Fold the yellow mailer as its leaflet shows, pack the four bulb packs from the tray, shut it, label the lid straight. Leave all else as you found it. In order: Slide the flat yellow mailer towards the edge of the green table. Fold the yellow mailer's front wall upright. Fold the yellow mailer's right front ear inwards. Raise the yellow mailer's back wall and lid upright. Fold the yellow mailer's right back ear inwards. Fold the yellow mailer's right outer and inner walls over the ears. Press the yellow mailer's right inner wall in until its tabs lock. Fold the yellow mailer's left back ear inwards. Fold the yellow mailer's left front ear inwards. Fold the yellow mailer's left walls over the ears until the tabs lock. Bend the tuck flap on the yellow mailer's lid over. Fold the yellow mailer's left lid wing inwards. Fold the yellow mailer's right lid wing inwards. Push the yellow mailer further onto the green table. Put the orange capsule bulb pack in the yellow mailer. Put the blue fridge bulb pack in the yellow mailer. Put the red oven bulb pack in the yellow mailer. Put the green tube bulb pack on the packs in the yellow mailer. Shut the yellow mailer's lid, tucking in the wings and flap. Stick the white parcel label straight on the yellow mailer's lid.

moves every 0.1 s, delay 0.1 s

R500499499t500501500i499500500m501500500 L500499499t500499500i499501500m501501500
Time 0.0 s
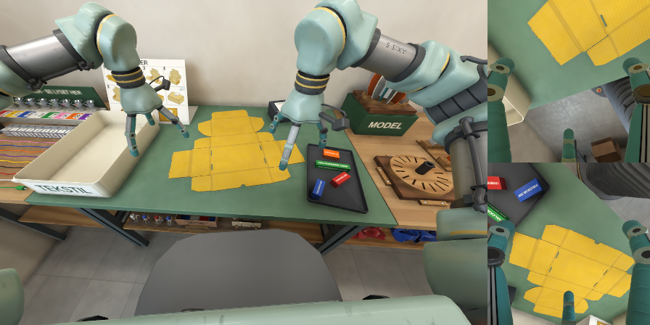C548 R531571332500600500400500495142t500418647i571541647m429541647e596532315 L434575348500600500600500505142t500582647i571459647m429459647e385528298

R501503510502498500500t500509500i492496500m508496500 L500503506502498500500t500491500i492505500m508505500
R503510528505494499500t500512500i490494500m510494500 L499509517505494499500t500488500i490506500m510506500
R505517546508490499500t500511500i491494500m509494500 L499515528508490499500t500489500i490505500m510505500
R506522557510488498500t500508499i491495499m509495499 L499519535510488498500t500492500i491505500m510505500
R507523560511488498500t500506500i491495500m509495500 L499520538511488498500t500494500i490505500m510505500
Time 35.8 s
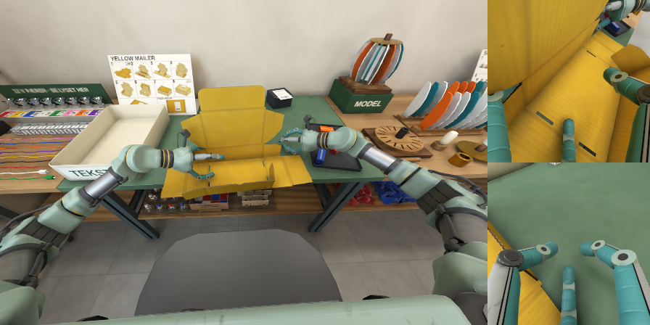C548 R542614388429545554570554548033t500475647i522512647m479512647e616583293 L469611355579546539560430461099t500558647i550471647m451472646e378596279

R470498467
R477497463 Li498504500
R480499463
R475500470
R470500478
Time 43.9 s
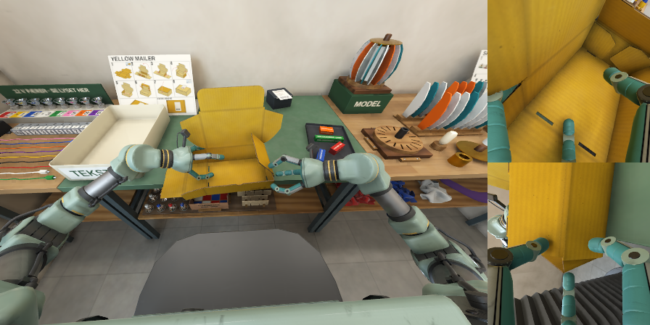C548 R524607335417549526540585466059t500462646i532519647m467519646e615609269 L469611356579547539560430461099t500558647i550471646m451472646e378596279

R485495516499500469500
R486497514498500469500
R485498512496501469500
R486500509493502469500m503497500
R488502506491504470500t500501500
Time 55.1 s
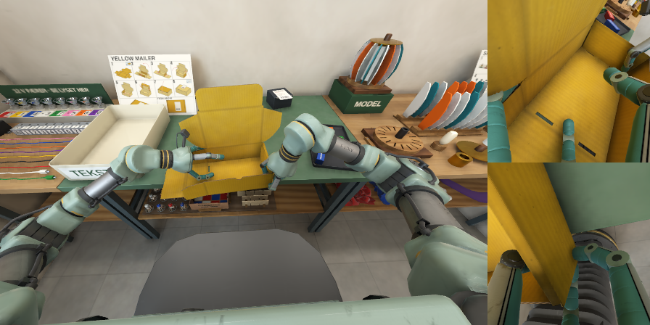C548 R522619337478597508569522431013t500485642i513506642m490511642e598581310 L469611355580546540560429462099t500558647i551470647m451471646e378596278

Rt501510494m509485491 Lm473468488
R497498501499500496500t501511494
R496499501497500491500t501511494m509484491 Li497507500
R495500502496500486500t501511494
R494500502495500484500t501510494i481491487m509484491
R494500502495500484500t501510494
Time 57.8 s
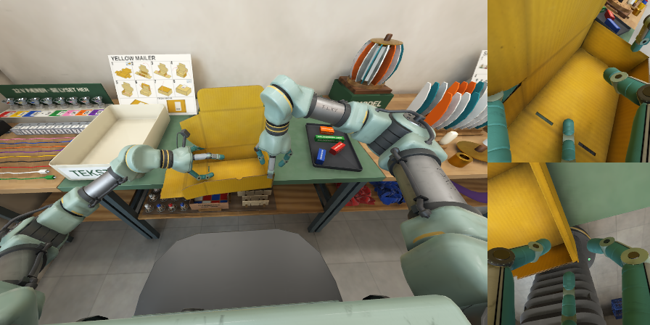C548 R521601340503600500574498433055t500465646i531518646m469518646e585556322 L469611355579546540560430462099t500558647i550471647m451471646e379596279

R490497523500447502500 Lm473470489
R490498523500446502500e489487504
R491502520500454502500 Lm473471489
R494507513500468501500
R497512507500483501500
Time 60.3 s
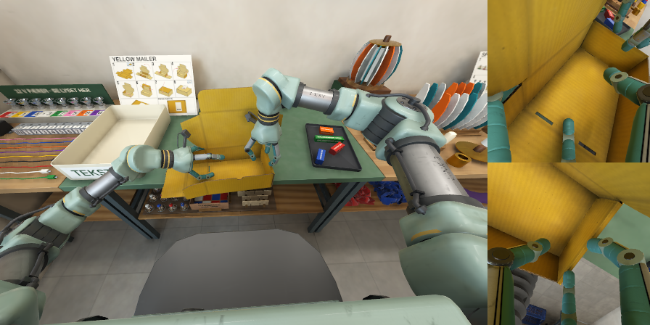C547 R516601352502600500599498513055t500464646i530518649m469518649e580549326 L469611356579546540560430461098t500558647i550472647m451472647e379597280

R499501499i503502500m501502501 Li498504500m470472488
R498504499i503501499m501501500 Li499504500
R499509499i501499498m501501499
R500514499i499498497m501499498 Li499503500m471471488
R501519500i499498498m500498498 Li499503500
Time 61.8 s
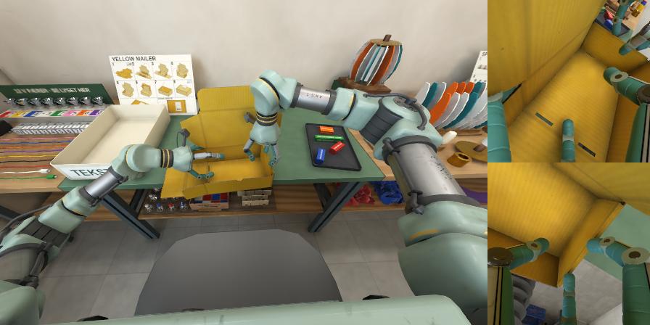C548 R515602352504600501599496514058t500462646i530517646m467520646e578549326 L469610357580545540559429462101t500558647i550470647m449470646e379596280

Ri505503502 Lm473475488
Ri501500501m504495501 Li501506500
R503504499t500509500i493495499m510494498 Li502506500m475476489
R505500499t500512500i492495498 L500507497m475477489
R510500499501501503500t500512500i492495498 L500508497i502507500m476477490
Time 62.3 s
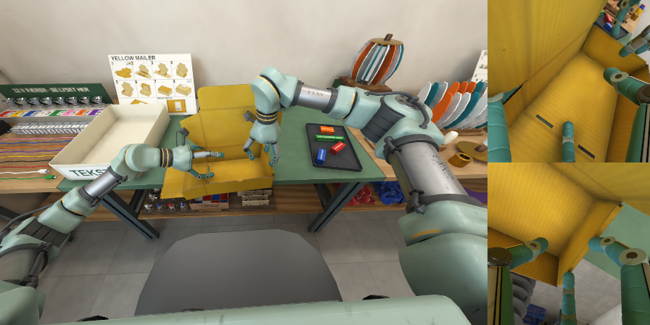C548 R516601352503600500599497514059t500463646i532519648m466519649e579548325 L469610356580544540558428463102t500558647i548470647m447468646e379597279

R515501498500501504500t500505500i493496499m507496499 L499510497502501504500i503507500m476478490
R517510498500501504500t500504500i495497499m506497499 L499511497m477478491
R515524498500501503500t500501500i499499500m502500500 L500512498m477478491
R510536499t500506499i494497498m507497498 L500512498m477477491
R506548500t500510496i488493495m510495497 L500513498502502503500
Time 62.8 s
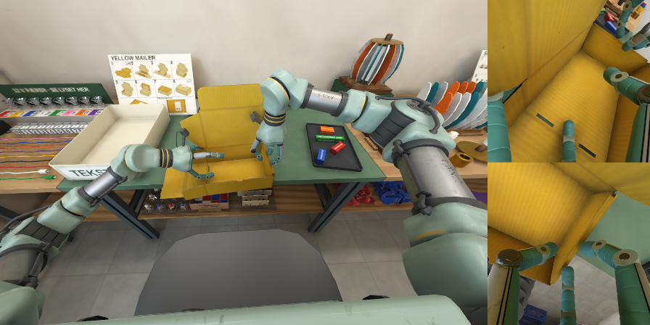C548 R520603351499600501599501513033t500475646i523513646m479511644e584551323 L469610356580545540559429462101t500558647i550471647m448470646e379596279

R503556502t500512495i485492493m511495498 L500513499m477477492
R501562505m507498504e501542496
R499501504499500500500t500502499i498499499m499503513 L500502504499500500500 B500500500
R499494504i502501502m493503517
Rt500503500m503497501 Li498505500m474476491
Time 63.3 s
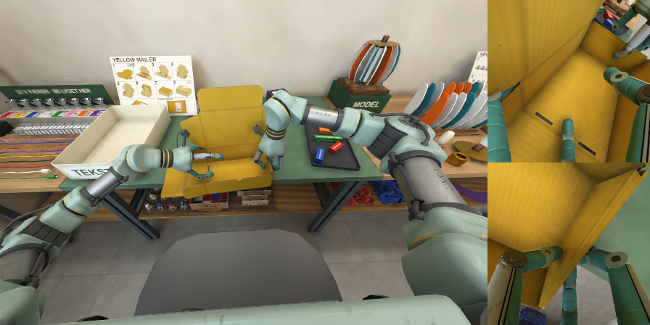C547 R522617352499600499599502513010t500483643i508506640m491507639e586560323 L469611357580545539559429462100t500558647i553472646m451471647e379597281

Rt500505500i498497500m511493495
Rt500505500i496497499 Li500502500m481476492
Rt500504500i498498501m505496498 Lm482477492
Rt500503499i502501502m499499501 Li500501500m483478493
Rt500502499i504502502m496500502 Lm483479493
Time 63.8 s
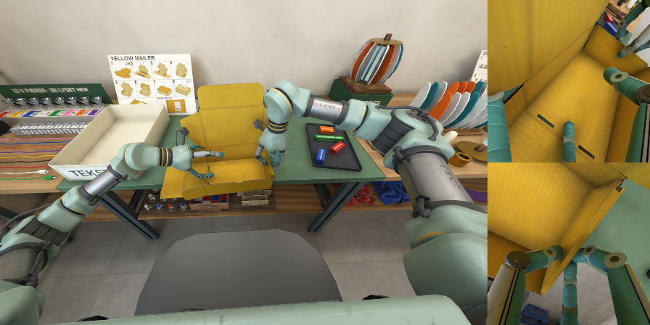C548 R522608350498600499599502512008t500483646i509506643m495505641e587555322 L469610356580545539559428463102t500558647i550473647m445469646e379596279

Rt500501499i505502502m494501503 Li501501500m484480493
R500499499t500501500i503501501 Lm485480494
Rt500501500i499500500m499500500 L499507497503500502500m486480494
Rt500501500i497499499m503499498 L499509496504501503500i501501500m487481494
Rt500498500i499500499m502500498 L499512495m488481495
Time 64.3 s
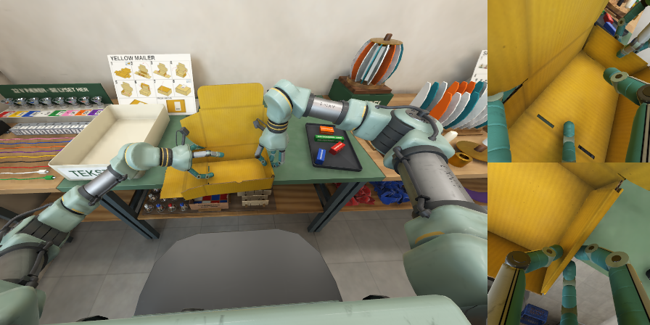C548 R522608350498600499599502512014t500483646i513508645m490507644e587555322 L469610356580545539558428463103t500558647i550472647m446469646e379596279

Rt500497500i502501500m500501499 L499514494505501504500
Rt500495500i504502500m498502500 L499515494505501504500m487480495
Rt500490500i510505501m489505502 L500516494505501504500m486480495
R501500494501500500500t500483500i517510502m480510504 L500516495
R503501486t500485500i516509502m480509504 Li497502501m483477496
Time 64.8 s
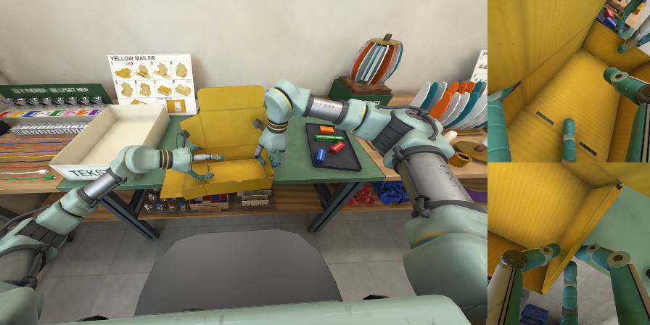C548 R522608350498600499599502512021t500477647i516510644m489509642e586555322 L469611355579546540560431460099t500558647i553471646m452473646e378596278

R504501477502501499500i512506501 L500513498502500502500m481475495
R505501470501503499500m492503501 Li495501501m479474495
R504502467501508499500 Li494501501m478473494
R503502465500514499500m498501500 Li493501501m477472494
R497502472500523499500 Li493501501
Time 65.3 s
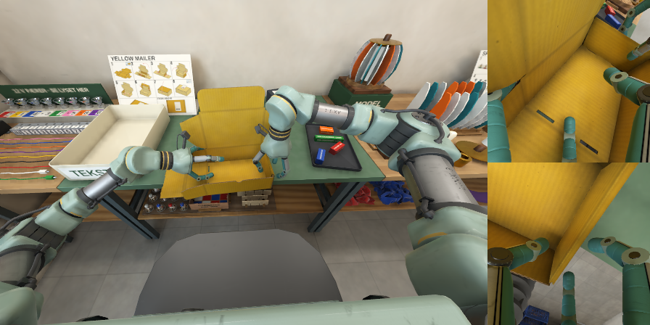C548 R523609343499600501600501510058t500462647i532518646m469518646e590556321 L469612355579547540561433459098t500558647i554471647m454475647e378596278

R491500482500532500500m499501500 Li492501501m476471493
R489500492500530500500 Lm476470492
R491500497 L500513498m475470492
Li493502500m474469491
Li492501500
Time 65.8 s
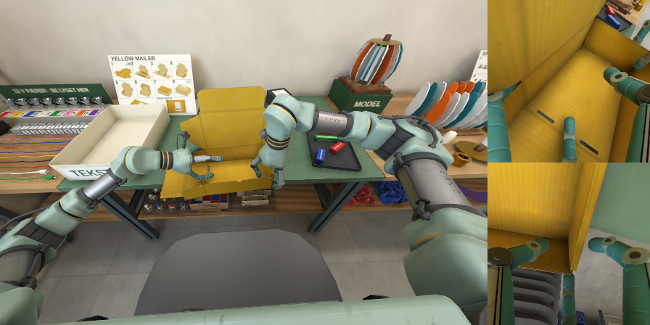C548 R521609335500600501597500476059t500462647i532519646m467519646e589559321 L469612355579547540561433459098t500558647i552471647m453475647e378596278

Lm474468491
Li493501500m473468490
Lm473467490
Lm473467489
R501500500 Lm472467489
R502500501 Li493502500m472466489
Lm471466488
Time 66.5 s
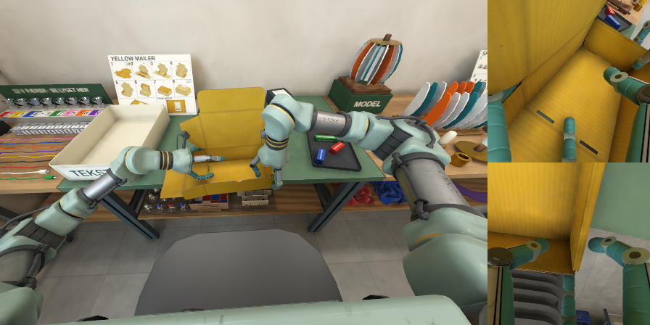C548 R520609335500600501597500474059t500462647i533519646m467519646e588559321 L469611355579547540561433459097t500558647i550471647m453474647e378596278

hold
R500499500 Lm471465487
hold
Lm470465487
R499499501500502500500t500505500i496498500m504498500 Lm470464486
R499500505500505500500
R498501509499509500500t500505500m504498500
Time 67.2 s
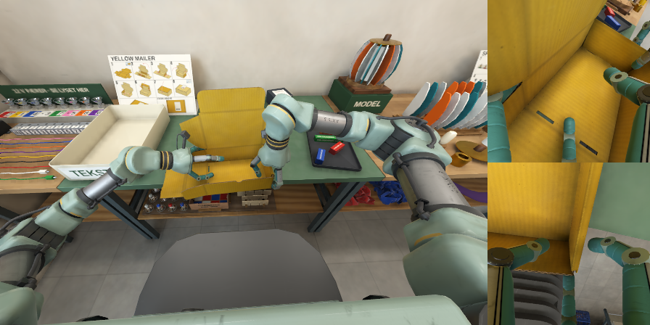C548 R520609336500600501596500473056t500465647i531518646m469518646e588559321 L469611355579546540561432459097t500558647i550470646m453474647e378596278

R497502511499512500500t500501500i499500500m501499500 Li494503500
R497502511499512500500t500506498i493496498m507496498 Li495503500m469464485
R498501508t500501500i500500501m500499500
R500500503500500500500t500506498i494496498m507496498 Lm469463485
R506501496500485500500t500509497i489494496m512493496
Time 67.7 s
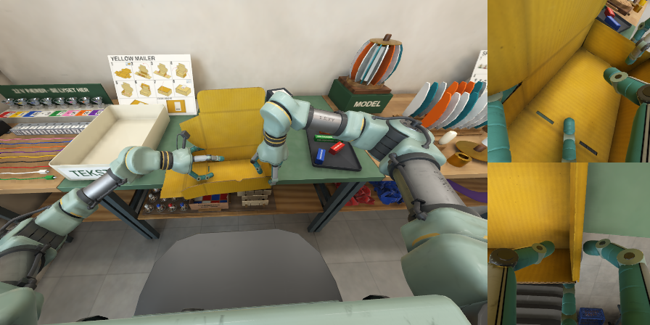C548 R520610339500600500592500461046t500470646i526515646m472516646e587560322 L469611355579546540561432459097t500558647i550470646m453473646e378596278

R512502492500471500500i488493495m513492495e512496495
R514504494500462500500t500495502i504502502m498501502e514497494 Li495504501
R512507502500461500500i509505504m493505503e512497495
R506513514500470500500m491507504 Lm468463485
R499518524500480500500m496503501
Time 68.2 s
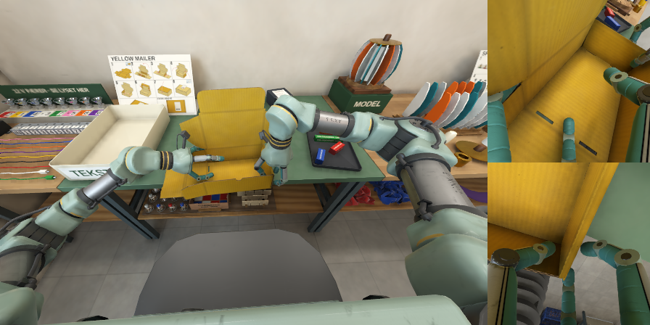C548 R523612338500600500600500499042t500470646i524514646m475514646e590559320 L469611355579546541561432459098t500558647i550470647m453473646e378596278

R495522529m499500500
R493522527
R495516518m501499500
Rm501500500 Li495504500
Lm468463484
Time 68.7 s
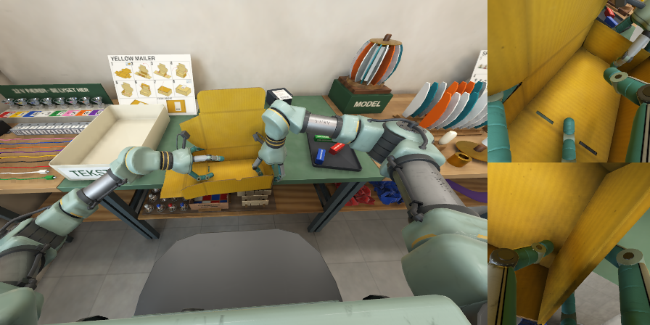C548 R522619347500600500599500511046t500469646i527515647m473515647e587561321 L469611355579546541561432459097t500558647i550471647m453473646e378596278

hold
hold
Rt500505500i496498500m505497500 Li496504501
hold
Rt500505500i496497500m505497500
Rt500505500i496497500m505497500
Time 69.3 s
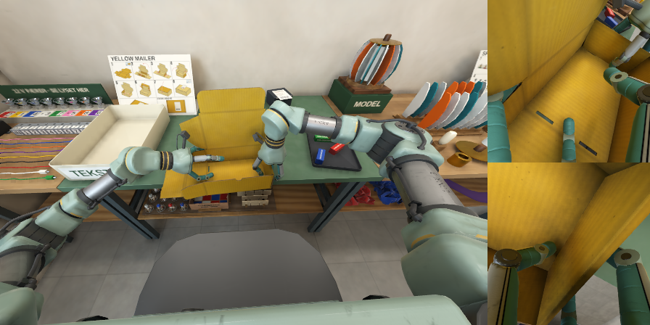C548 R522620348500600500599500511038t500473646i524514647m477513647e587562321 L469611355579546541561432459098t500558647i550471647m453473646e378596278

Rt500505500i496497500m505497500 Li496505500
Rt500505500i495498500m505497500
Rt500505500i495498500m505497500
Rt500505500i495498500m505497500
Rt500505500i495497500m505497500
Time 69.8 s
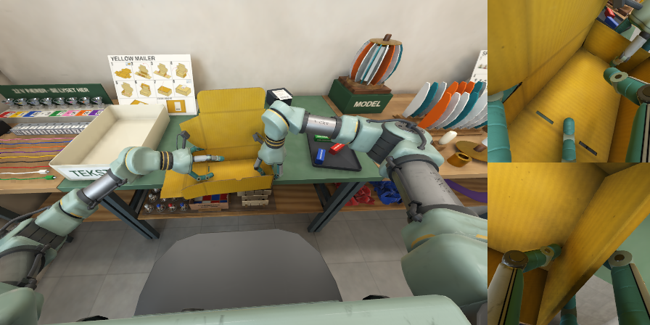C548 R522620348500600500599500511023t500481646i518510647m484510647e587562321 L469611355579546541561432459097t500558647i550471647m453473646e378596278

Rt500505500i495497500m505497500 Lm468462484
Rt500499500i495497500m505497500
Ri495497500m506497500
Rt500499499i495497499m506496499
Ri500500499m506495499
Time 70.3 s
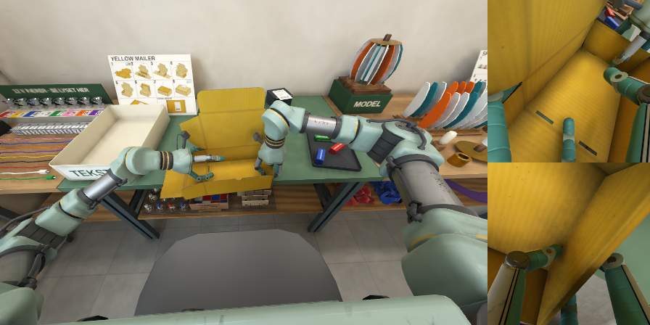C548 R522620348500600500599500511014t500481647i511507647m490507648e587562321 L469611355579546541561432459097t500558647i550471647m453473646e378596278

Rt500503499i497498499m504497498
Rt500513495i486491492m515490490
Rt500521489i475485482m525484479
Rt500525485i472483476m528481473 Li496504500
Ri474484477m527482475
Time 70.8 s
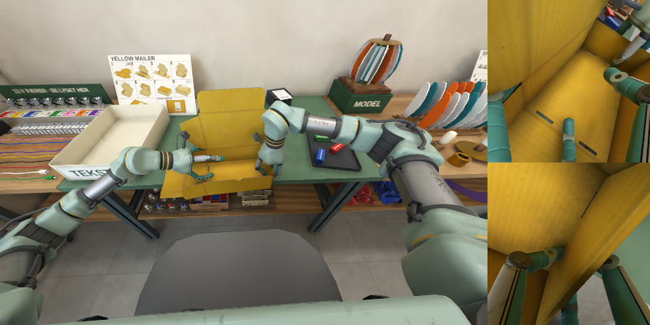C548 R522620348500600500599500511004t500485646i506505645m495505646e587562321 L469611355579546541561432459097t500558647i550471647m453473646e378596278

Ri474484477
Rm526482477
hold
Li496504501
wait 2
R499500501
R499503501
R499507500
R499510500
R500513500
R500515500
R500516500m527482475
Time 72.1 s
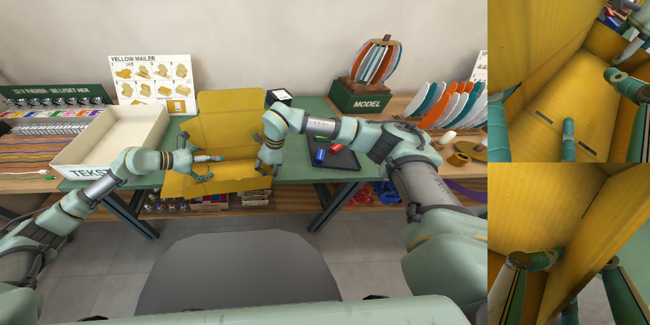C548 R522621348500600501599500511003t500486645i505505644m495505645e587563322 L469611355579546541561432459098t500558647i550470647m453472646e378597278

Ri475483478 Li496505500
Rt500521488
Lm468463485
Lm468464485
hold
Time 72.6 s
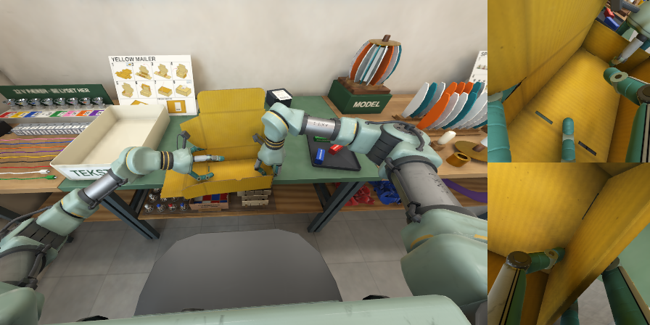C547 R522621349499600501599500511003t500487644i505506644m496506645e587563322 L469611356579546541561432459098t500558647i551470646m453472646e378597279

hold
R501517500 Li495506500m467464485
R501521500
R501524500
R501526500
hold
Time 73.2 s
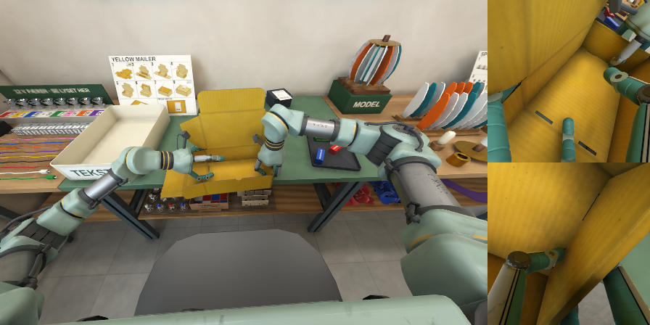C547 R522623349499600501599501511003t500487644i505506644m496506645e587564322 L469611356579546541561432459098t500558647i550470646m453472646e378597279

hold
Lm467465485
Li495507501
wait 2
R502518500t500510496i486490491m515489490
R502514500t500499500i499500500m501500500
R502511500t500498500i501500500m499500500
R502507500t500497501i502500500m498501500
R502504500t500496501i502501499m496501500 Lm467465485
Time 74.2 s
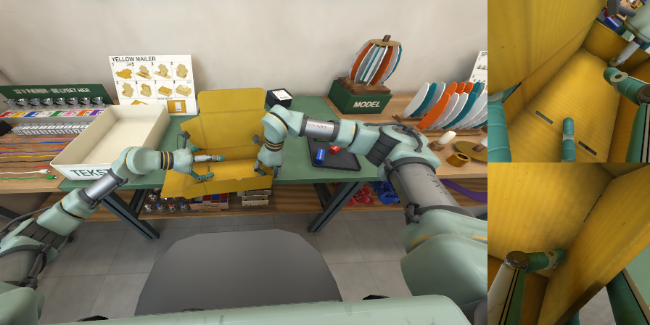C547 R522623349499600501599501511005t500487642i506508645m495508645e587564322 L469611356579546541560432459098t500558647i551471647m453472646e378597279

R501500500t500489503i510504501m487505501
R502497500t500475504i519508501m474511501 Li495506500m467465485
R502493500t500467504i520509501m469513500
R501484500t500468502i515507501m482507500
R501473500t500480501i509503501m494502501 Li496505500
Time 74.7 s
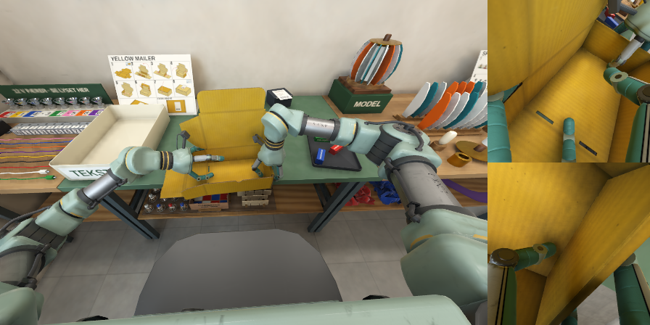C548 R522622348500600500599500511045t500466645i522515646m474516646e587563321 L469611355579546541561432460097t500558647i550472647m453473646e378596278

R500464502t500503501m502499501
R500459503t500513501 Li496504500
R500455505t500514500
R498454506t500508500e494473503
R489461505 Li496504500
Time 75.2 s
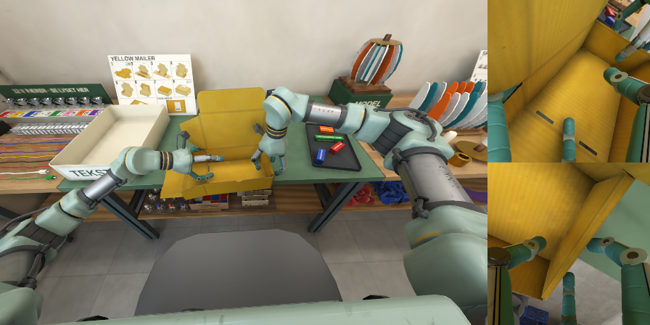C548 R522610349500600500599500511058t500461647i531517647m468518646e587554322 L469611355579546541561432459097t500558647i550472647m453473646e378596278

R481473503 Lm467464485
R480490502
R484502501
R492512500 Li496504500
R497516500
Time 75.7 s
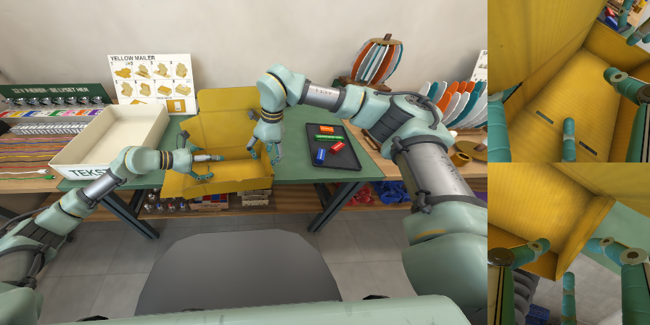C548 R517599351500600500599500511056t500464647i531518647m469518646e581548324 L469611355579546541561432459097t500558647i550472646m453473646e378596278

R500517500 Li496503501
R501518500
R501523500
R502526500i500502501 Li496504500m467464485
R502526500m501500503
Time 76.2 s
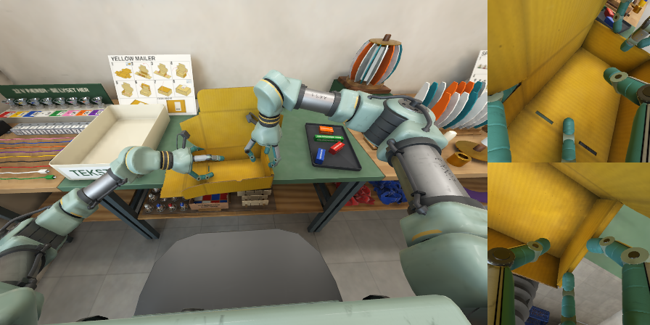C547 R516602351500600501599500511056t500464647i531517645m468518645e580550325 L469611355579546541561432459098t500558647i550470647m453473646e378597279

R502526500 Li496505500
Ri500502503 Lm467465485
Rm502500505
Ri500503504 Li496506500
hold
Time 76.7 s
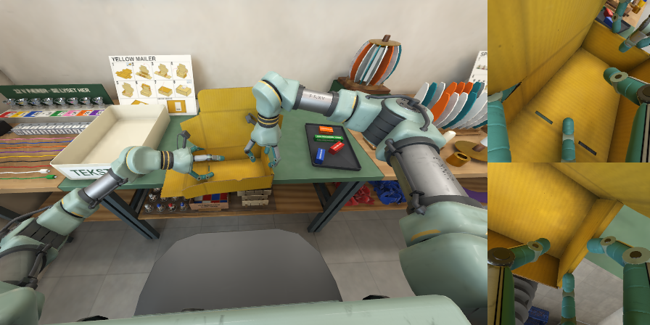C547 R516603352502600501599498511056t500464647i531517644m468518644e580550326 L469611356579546541560432459098t500558647i551470646m453472646e379597280

Rm501501506
Ri500503504 Li495506501m466466485
Rt500493500i508508504m494505505 L498512501t500491500i499502500m499495500
Ri509508504m492505505 L497508503t500488500i499501500m508504501
Ri510509503m491506505 L495503505t500489500i499500500m510506501
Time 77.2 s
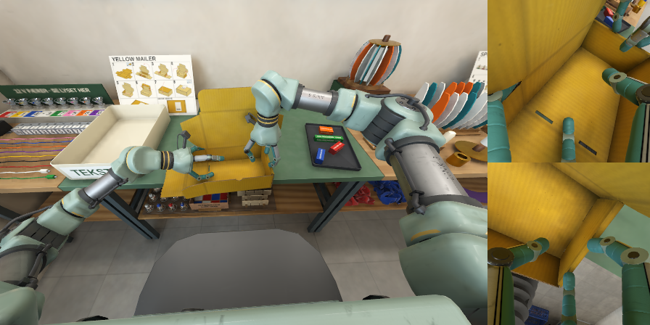C547 R516602352502600501599498511059t500461647i531518646m469519646e580549326 L469612356579546540561432459094t500553647i552471646m455474646e379597280

Ri511508503m490505505 L494496508t500491500i498499500m511505500
Ri513508503m489504505 L488492508t500489500m511505500
Ri515508503m488504505 L480492506t500489500m511506500
R505521498i516508503m487504505 L471494504t500488500m511506500
R506511493i518508503m485504504 L464496503t500488500m506504500
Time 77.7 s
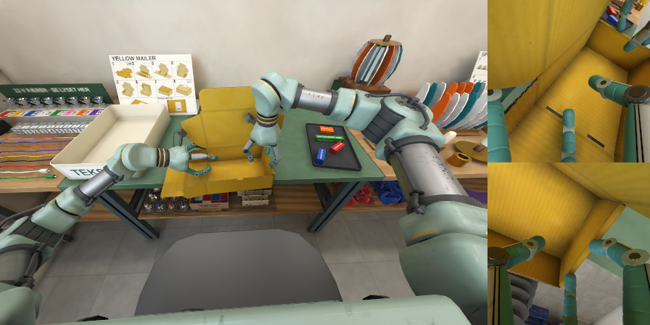C547 R516602352503600501599497511063t500457647i531521646m468522646e580549326 L465610357579547540561433458070t500536647i551471646m471483647e378595279

R505503489499503503500i519508503m484504504 L460497502t500495500m505503500
R503496487500508503500i519508502m482504504 L460498501t500494500m503502500
R499493486500517503500i518507501m480504503 L460497501500499501500t500494498i490506500m509505497
R494493487500527502500m484502501 L460498501500498503500t500497500i496502501m502501500
R490493490501536502500i500499499m493501499e492512503 L461498503501495506500i491505500e492491492
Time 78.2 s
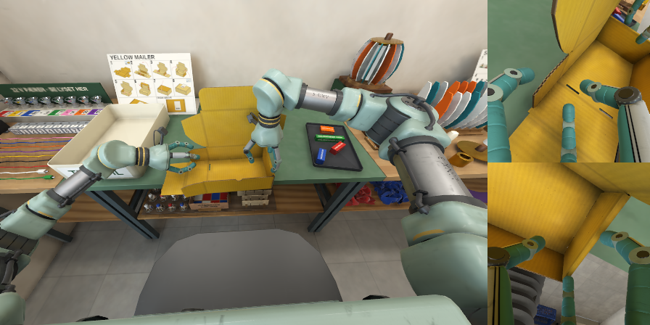C548 R516601347501600500600499501084t500457647i549527648m454525650e581549323 L449610357578547541562433459051t500524646i547473646m480489646e371591271

R487493492501541501500i490495499m505498498 L462501506501492510500i489506500e490484493
R486495493500543501500i488494499m511497498 L464503509501489515500e491481498
R486496494500544501500m510497498 L466505513500486519500i489506500
R486497494500544500500i495498499m507498498 L471505516501485520500i490506500
R486496494500544500500 L478505520503485518500i490506500
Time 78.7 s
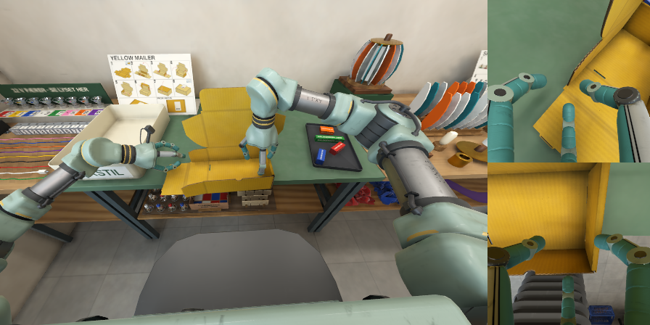C548 R511599344500600500586500449073t500457647i539522647m460522647e578553325 L434612361564559550577445467043t500525647i534481647m479488647e367585268

R486500495500543500500 L491504525506487511500i489506500
R487507498500542500500e484513503 L508503531511491502500t500492497i492504497m509505496
R488520502500540500500e486518502 L517502529511495496500t500500499i498501500m499500500
R490534508500537500500e489524500 L516500520t500502500i498501500
R492545511500533500500e489529499
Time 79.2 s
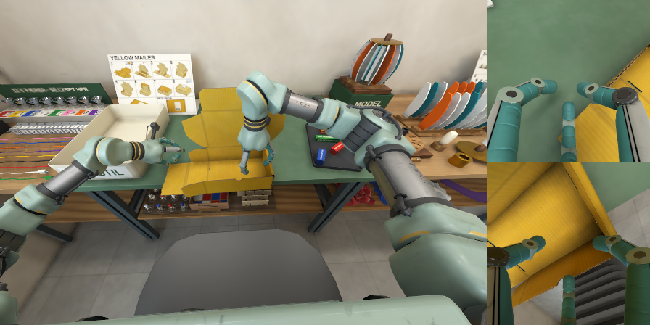C548 R505602344500600500545500411070t500457647i537522646m463521646e572557326 L432613372551558564585455473030t500522645i523487646m482490645e369585272

R494549513500528500500e491532497 L504498503502500499500t500502501
R496547511501522500500e493527497
R497540508501515500500e495522497 L501499499
R499532505e497517497
R499526503
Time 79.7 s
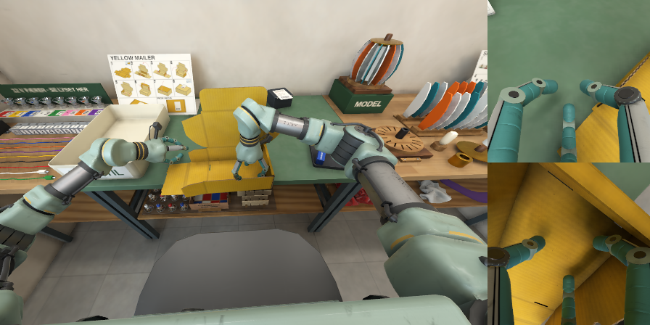C548 R503620348501600500513500401070t500457647i537522646m463521646e569568325 L434614373552556565585454472034t500525647i522487646m478488647e371588273

R500519501500501501500
hold
Ri499499501m499499501
Ri498499502
R502516500i498498502m498498502
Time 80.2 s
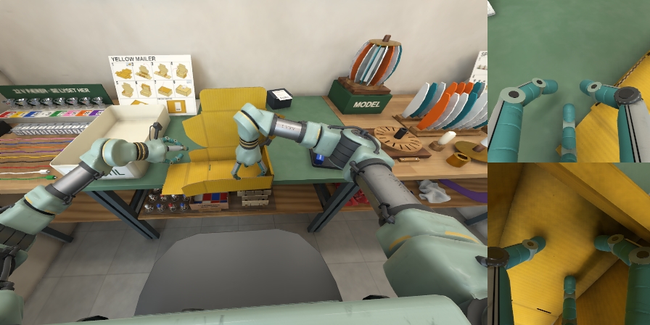C548 R502622350500600500511500401070t500458646i539523645m464523645e568570326 L433614374552556565585454472034t500525647i522487646m478488647e371588274

hold
Rt500498501
Rt500497501i497497503
Rm498497503 L501500501
Rm497496503 L501500502
Rt500497501
Ri497497502
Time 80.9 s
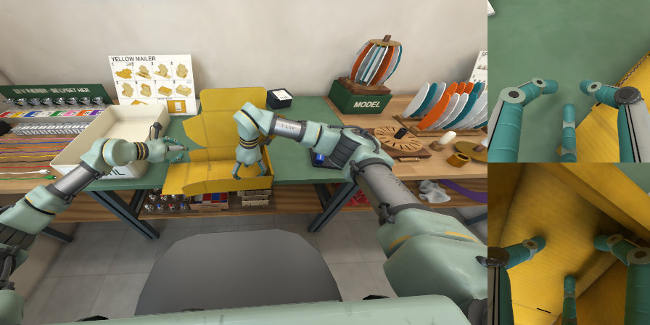C548 R502622350500600499511499401070t500458646i538522646m464522646e568570326 L434614375552556565585454472034t500525647i522487646m478488647e371588275

R501517500501500500500
Ri496497502
Rm496497502
Rm496496501 L504500501501500500500
Rt500497500m495496501 L518503504505502496500
L533506505510503492500
L539507497511503491500
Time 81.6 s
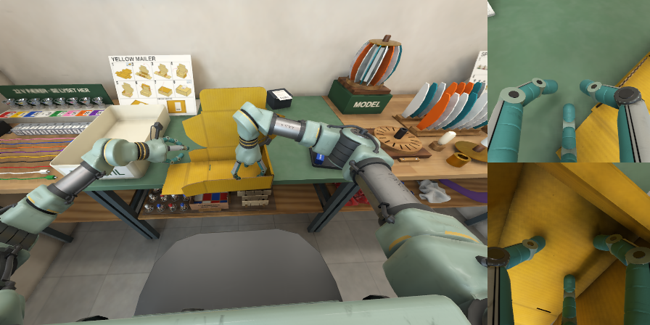C548 R502622350500600499511499401070t500457647i538522647m464522647e567570327 L435614375552555566584454471034t500525647i522487646m478488647e371589275

Ri495497501 L537506486509503493500
Rt500497501m494496502 L530503475
L528502471502501498500
L530502476501500499500
L534502485
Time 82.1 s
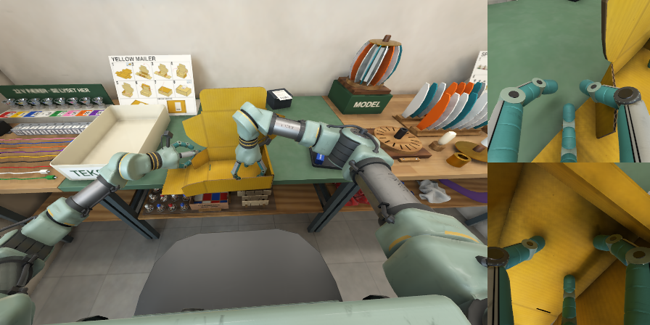C548 R502622350501600499511499401070t500457647i538522647m464522647e567570327 L448615370559543569579451463034t500525646i522487646m478488647e375598272

L538502493
Rm493496501 L539501499
Ri494497500 L539501500m498499500
L537501501t500508503
L527501502t500507503m497499501
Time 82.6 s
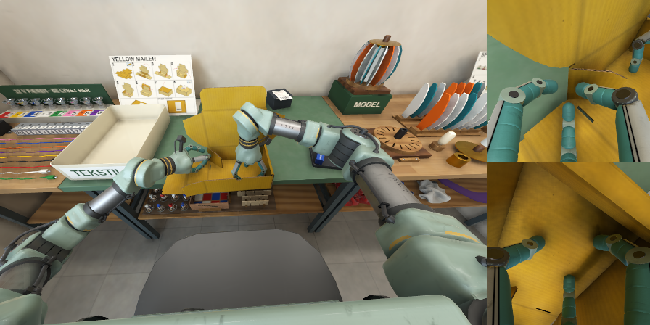C547 R502622350500600499511499401070t500457647i538522647m464522646e568570327 L461616366559542569579450463029t500520645i522487646m480488646e381604274

Rm493496502 Lt500505502
Ri494496501m492496502 Lm496499501
Li499502500
Lm496499501
Ri493496501 L501501500t500499500m495499501
